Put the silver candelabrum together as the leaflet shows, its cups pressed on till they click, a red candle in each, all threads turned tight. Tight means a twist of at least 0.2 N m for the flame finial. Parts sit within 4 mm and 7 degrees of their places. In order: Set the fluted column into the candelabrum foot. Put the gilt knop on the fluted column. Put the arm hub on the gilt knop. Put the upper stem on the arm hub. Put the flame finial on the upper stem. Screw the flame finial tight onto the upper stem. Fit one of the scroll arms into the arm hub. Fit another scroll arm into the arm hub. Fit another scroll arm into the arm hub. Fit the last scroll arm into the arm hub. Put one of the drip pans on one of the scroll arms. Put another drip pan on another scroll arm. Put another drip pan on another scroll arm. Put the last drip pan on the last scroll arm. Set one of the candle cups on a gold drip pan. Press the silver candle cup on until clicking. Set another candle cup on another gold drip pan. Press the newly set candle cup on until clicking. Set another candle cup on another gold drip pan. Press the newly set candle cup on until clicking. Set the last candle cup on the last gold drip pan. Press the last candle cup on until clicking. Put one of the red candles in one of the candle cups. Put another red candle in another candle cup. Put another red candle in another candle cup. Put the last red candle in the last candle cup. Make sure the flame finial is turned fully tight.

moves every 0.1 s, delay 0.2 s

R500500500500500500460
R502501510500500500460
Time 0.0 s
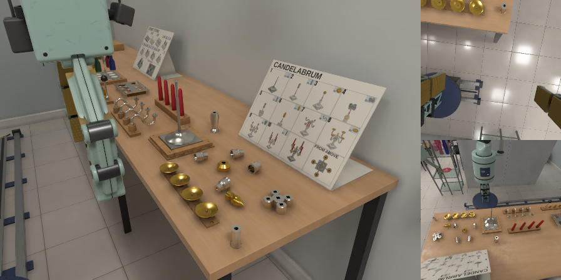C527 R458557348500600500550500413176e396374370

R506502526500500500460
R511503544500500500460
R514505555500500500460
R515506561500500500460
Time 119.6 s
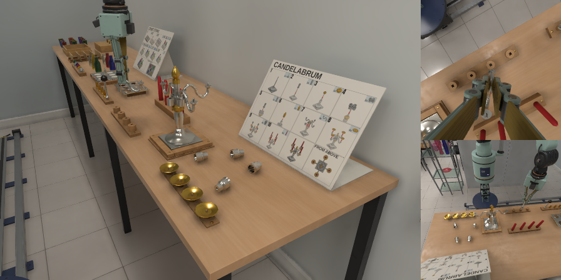C527 R415578549496600502520499598009e378395499

R519488472498536499500
R519489473498536499500
R519489472498536499500
R519489472499537500500
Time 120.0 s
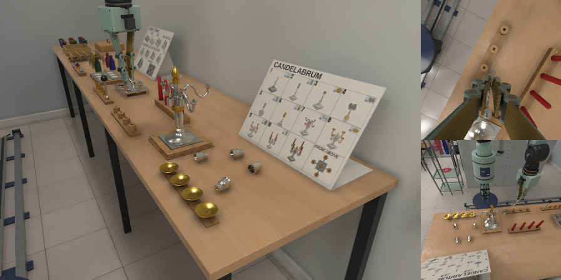C527 R423572536497600503570500572009e382389489

R520490473499537500500
R520490472498536500500
R520491471498536499500
R520491471498536499500
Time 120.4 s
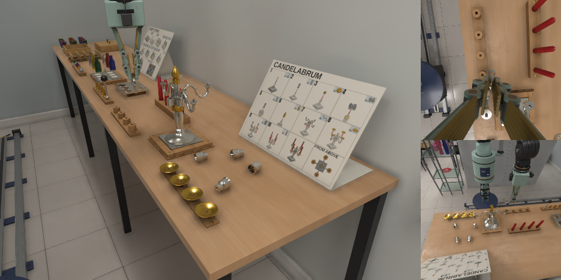C527 R432567524499600503597501522009e385384479

R522491470498536500500
R524491469498536500500
R527492467498536500500
R529492465498536500500
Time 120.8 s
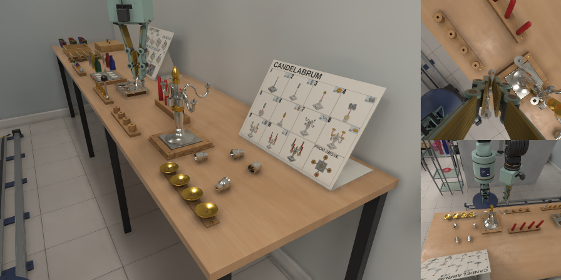C527 R441564510500600502594501467009e388381470

R534496464498534500500
R536500466498530500500
R532506477498521499500
R523510490499513499500
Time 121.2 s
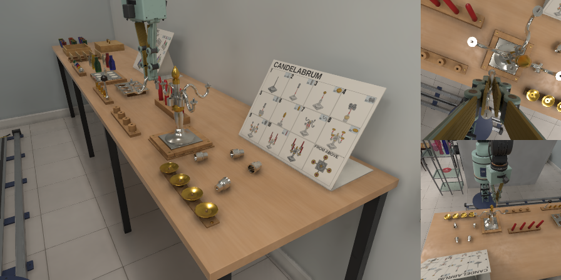C527 R454561495499600501564502423009e394380459

R512507499499506498500
hold
hold
R500500500
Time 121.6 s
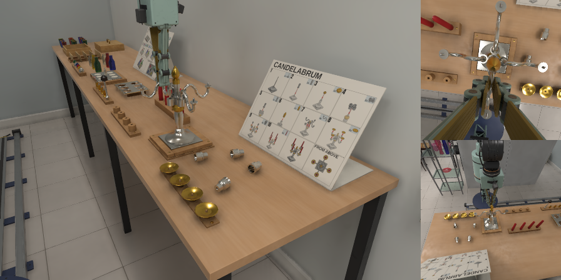C527 R463564490499600501549501413009e402385456

hold
hold
R500503500
R500506500499500500500
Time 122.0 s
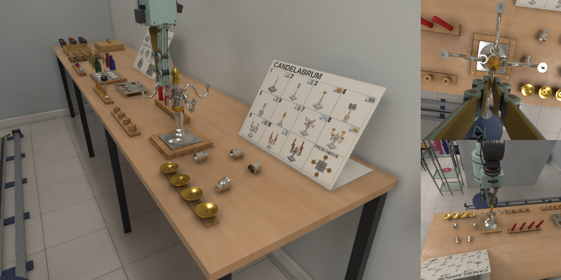C527 R463564490500600500550500413009e401384456

R500507500
R500506500
R500509500
R500512500
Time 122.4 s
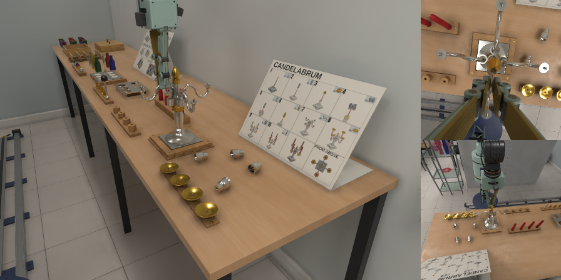C527 R463566490500600500550500413009e402386457

R500511500
R500508500
R500505500
hold
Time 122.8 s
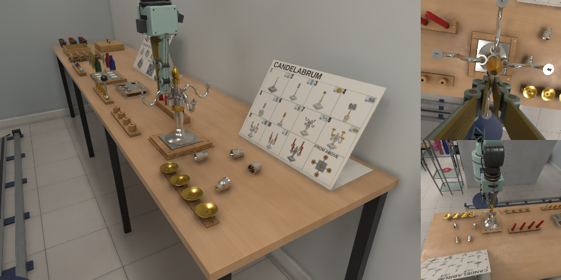C527 R463571490500600500550500413009e405388459

hold
R500501500500500500524
hold
hold
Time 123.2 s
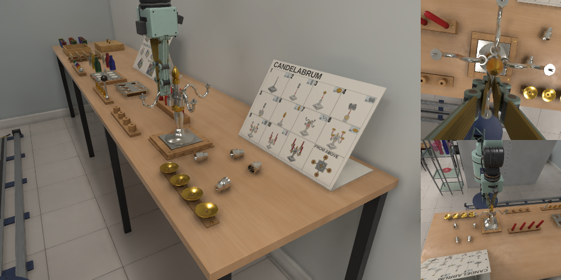C527 R463572490500600500550500413009e405389459

hold
hold
hold
R500500500
hold
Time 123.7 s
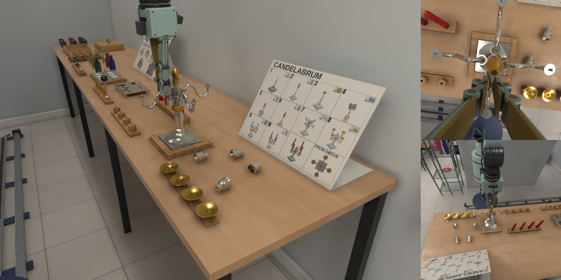C527 R463572490501600500550500413017e405389459

hold
hold
R500483499500497500500
R501467495500492500500
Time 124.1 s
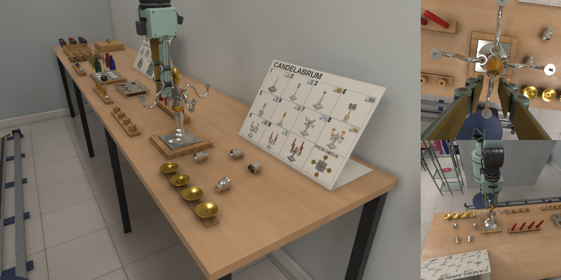C527 R463572490500600500550500413033e405389459

R502462479500487500500
R506474465500482501540
R507502455500476501540
R507530453500473501540
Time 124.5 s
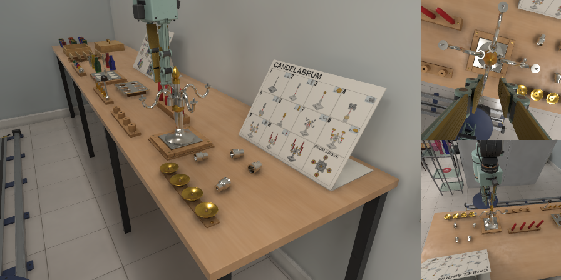C527 R463559484501600500562499422033e399382454

R507547455499472501540
R506549457499471500532
R505550461499472499500
R505552464499474499500
